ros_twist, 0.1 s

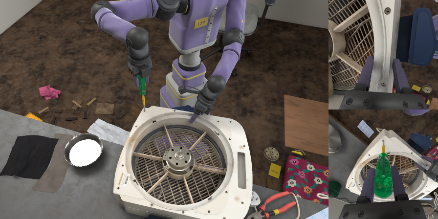R 256 -369 1015, -1 0 -100, -9 100 0, 27. L 358 -203 828, -3 -44 -90, -70 65 -29, 34. Camera 843 -578 1636, -55 28 -78, 45 89 0

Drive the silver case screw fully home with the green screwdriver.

right_twist: {linear: {x: -0.004, y: -0.009, z: -0.030}, angular: {x: 0.00, y: 0.00, z: 0.00}}
right_gripper: {position: 0.000}
left_twist: {linear: {x: 0.000, y: 0.000, z: 0.000}, angular: {x: 0.00, y: 0.00, z: 0.00}}
left_gripper: {position: 0.001}
